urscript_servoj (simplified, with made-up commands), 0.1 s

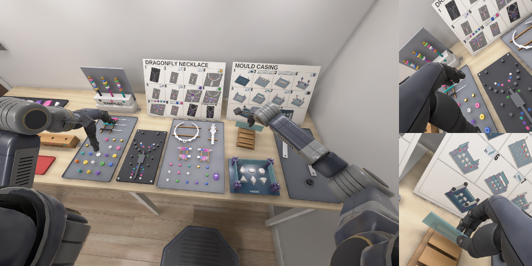R joints 38 58 -82 74 25 -60 52, 640 -202 71, 7 -2 -100, 99 -14 7, 0, tips 15 39 124, 23 54 125, 6 53 125, -9 41 58, -21 40 53. L joints 89 53 -62 119 58 -92 9, 404 369 229, 0 0 -100, -100 0 0, 96, tips 15 12 123, 21 -106 124, 4 -106 125, -13 -107 122, -28 -104 102. Torso joints 661. Base. Camera 109 8 664, 60 5 -80, 9 -100 0
right: servoj([0.6546, 1.0110, -1.4225, 1.2842, 0.4442, -1.0401, 0.8997])
right: rq_move(255)
right: set_thumb([0.015, 0.039, 0.124])
right: set_index([0.023, 0.054, 0.125])
right: set_middle([0.006, 0.053, 0.125])
right: set_ring([-0.009, 0.041, 0.058])
right: set_little([-0.021, 0.040, 0.053])
left: servoj([1.5552, 0.9319, -1.0748, 2.0752, 1.0085, -1.6062, 0.1524])
left: rq_move(0)
left: set_thumb([0.015, 0.012, 0.123])
left: set_index([0.021, -0.106, 0.124])
left: set_middle([0.004, -0.106, 0.125])
left: set_ring([-0.013, -0.107, 0.122])
left: set_little([-0.028, -0.104, 0.102])
set_torso([0.661])
set_base([0.000, 0.000, 0.0000])

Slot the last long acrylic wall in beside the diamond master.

right: servoj([0.7716, 1.0043, -1.4715, 1.4906, 0.4389, -1.1353, 0.9190])
right: set_thumb([0.016, 0.049, 0.121])
right: set_index([0.022, 0.049, 0.124])
right: set_middle([0.006, 0.048, 0.123])
right: set_ring([-0.010, 0.042, 0.057])
right: set_little([-0.021, 0.040, 0.052])
left: servoj([1.5560, 0.9320, -1.0742, 2.0766, 1.0093, -1.6069, 0.1526])
set_base([0.000, 0.000, 0.0004])
